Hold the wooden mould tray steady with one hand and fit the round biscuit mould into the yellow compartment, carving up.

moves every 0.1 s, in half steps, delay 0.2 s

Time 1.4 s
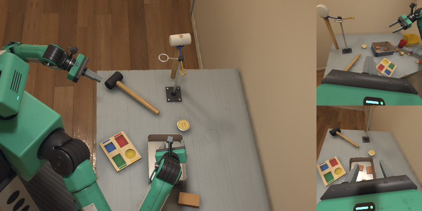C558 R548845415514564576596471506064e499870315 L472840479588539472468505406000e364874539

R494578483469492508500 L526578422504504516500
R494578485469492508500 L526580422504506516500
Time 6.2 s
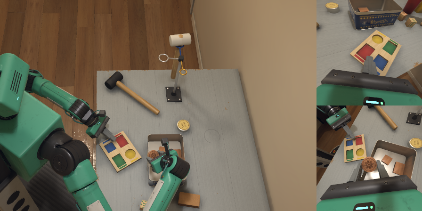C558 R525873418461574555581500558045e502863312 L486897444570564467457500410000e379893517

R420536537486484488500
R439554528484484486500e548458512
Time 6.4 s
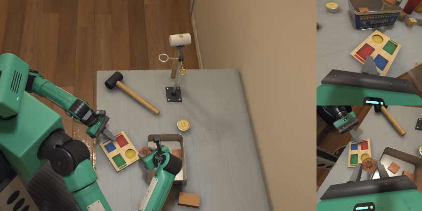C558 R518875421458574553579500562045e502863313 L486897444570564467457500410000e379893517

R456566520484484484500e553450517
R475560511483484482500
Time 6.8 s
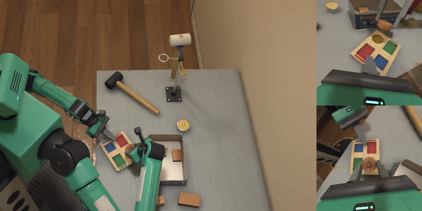C558 R505886428460583539571500571045e512855316 L486897444570564467457500410000e379893517

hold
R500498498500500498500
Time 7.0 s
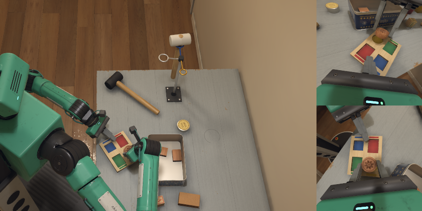C558 R504891428464588531566500575045e519849319 L486897444570564467457500410000e379893517

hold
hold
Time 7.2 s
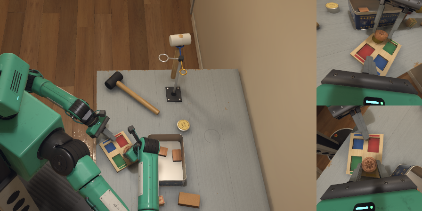C558 R504892428465588531566500575045e519848319 L486897444570564467457500410000e379893517

R504514503496500499500
R511528505493500495500
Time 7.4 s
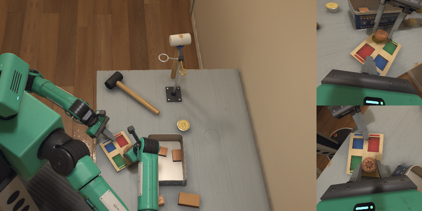C558 R504892428465589531566500575045e519849319 L486897444570564467457500410000e379893517

R510528503493500493500
R504516499495500491500
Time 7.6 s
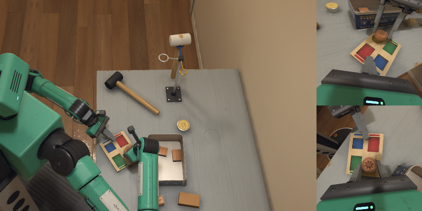C558 R505894429466589529566501575045e521846321 L486897444570564467457500410000e379893517

R502508498493500491500
R500506498490500489500e531460520
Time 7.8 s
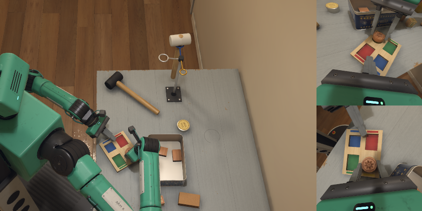C558 R506896429468591527566501575045e522845321 L486897444570564467457500410000e379893517

R498506500488500485500
R496506501485500482500
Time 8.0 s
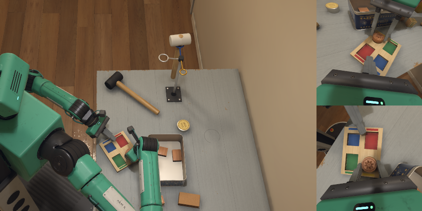C558 R506898429472593524566501575045e526840324 L486897444570564467457500410000e379893517

R498506498488500487500
hold
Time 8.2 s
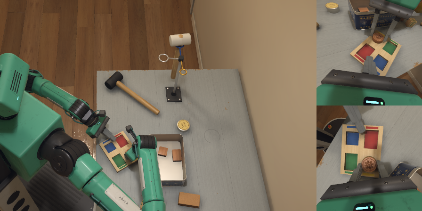C558 R506898429477595520566500575045e532831328 L486897444570564467457500410000e379893517

hold
hold
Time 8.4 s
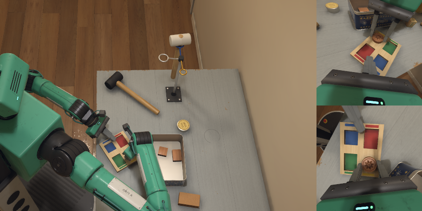C558 R506898429481597517566500575045e534827331 L486897444570564467457500410000e379893517

R500498498500500500500
hold
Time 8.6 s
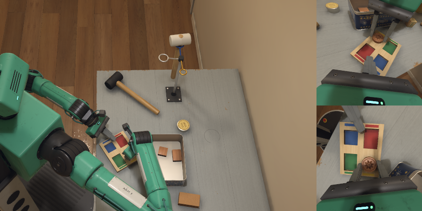C558 R506898429481597517566500575045e534827331 L486897444570564467457500410000e379893517

hold
hold
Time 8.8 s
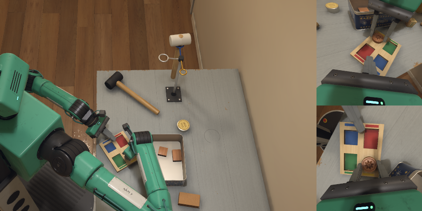C558 R506898429481597517566500575045e534828330 L486897444570564467457500410000e379893517

R498500500500500500515
hold
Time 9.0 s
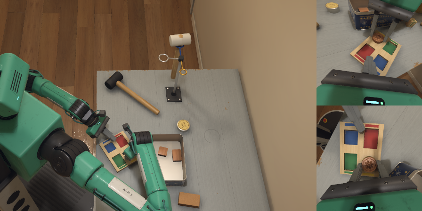C558 R506898429481597517566500575045e534828330 L486897444570564467457500410000e379893517

hold
hold
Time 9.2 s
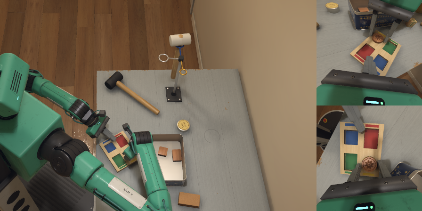C558 R506898429481597517566500575060e534827330 L486897444570564467457500410000e379893517

R498494498 L498504500
R498478498498500500500 L498494500
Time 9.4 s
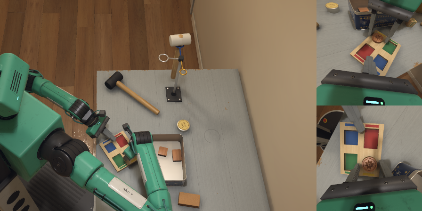C558 R506898429481597517566500575060e534827331 L486897444570564467457500410000e379893517

R498460498501500504500 L498478500
R500440500508500511500 L498452500
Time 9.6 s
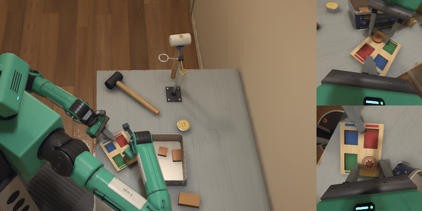C558 R506897429481597516566500575060e533829330 L486897444569564467457500410000e380893517

R505428495517500518540 L490434503500500500540
R516424486521500521540 L477422509500500500540
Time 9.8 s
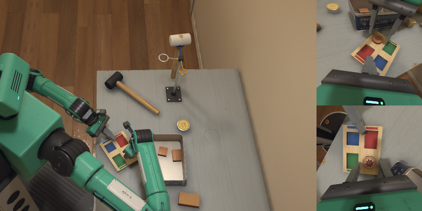C558 R506891429478596519566501575060e530836327 L486892444569565467457500410000e382891518

R527428476522500525540 L462422519500500500540
R538436469522500527523 L447426529500500500540
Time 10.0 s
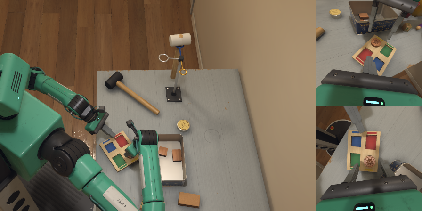C558 R508883428471592526566500575088e522848322 L484885445569565467457500410019e384889520

R546444464522500525500 L438438534500500500540
R545450462522500525500 L434446535500500500540
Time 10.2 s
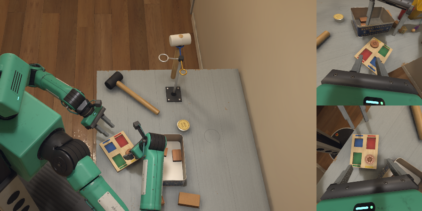C558 R512876425462586533566500575110e515856319 L479877448569565467457500409059e383886523

R542454464519500524500 L440454532500500500530
R535460471517500520500 L449462527
